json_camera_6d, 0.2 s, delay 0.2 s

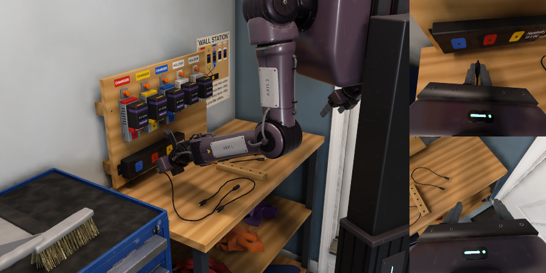R 477 -93 1529, -24 51 83, 90 -19 38, 74. L -149 113 1431, -49 33 81, 78 -25 57, 11. Base. Camera 719, -3 -93 -37
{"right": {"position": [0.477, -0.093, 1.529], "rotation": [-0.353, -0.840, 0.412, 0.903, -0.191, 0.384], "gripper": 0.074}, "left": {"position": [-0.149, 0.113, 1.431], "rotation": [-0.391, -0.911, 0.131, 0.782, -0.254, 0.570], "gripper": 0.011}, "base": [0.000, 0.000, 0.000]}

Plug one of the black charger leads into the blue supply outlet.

{"right": {"position": [0.477, -0.093, 1.529], "rotation": [-0.353, -0.840, 0.412, 0.903, -0.191, 0.384], "gripper": 0.074}, "left": {"position": [-0.181, 0.112, 1.422], "rotation": [-0.487, -0.872, 0.044, 0.621, -0.310, 0.720], "gripper": 0.000}, "base": [0.000, 0.000, 0.000]}
